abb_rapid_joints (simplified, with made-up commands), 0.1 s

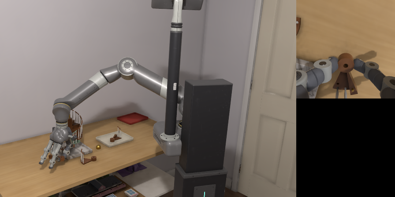R joints -53 61 36 76 -58 63 -50, 243 652 68, 3 4 -100, -67 75 1, 21, tips 0 -23 175, 30 97 176, 0 21 177, -30 108 170. Torso joints 792. Base. Camera -1366 643 873, 92 -26 -29, -26 -96 4
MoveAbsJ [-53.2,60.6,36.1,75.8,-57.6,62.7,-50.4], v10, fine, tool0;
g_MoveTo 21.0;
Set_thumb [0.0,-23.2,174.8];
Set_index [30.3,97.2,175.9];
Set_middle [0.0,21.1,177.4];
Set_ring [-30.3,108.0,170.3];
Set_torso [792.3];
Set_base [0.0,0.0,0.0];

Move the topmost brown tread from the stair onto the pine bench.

MoveAbsJ [-54.0,63.1,35.0,75.7,-58.1,59.1,-47.7], v300, fine, tool0;
g_MoveTo 6.1;
Set_thumb [0.0,-1.8,165.8];
Set_index [30.3,97.1,176.0];
Set_middle [0.0,-13.8,160.4];
Set_ring [-30.3,108.7,169.7];
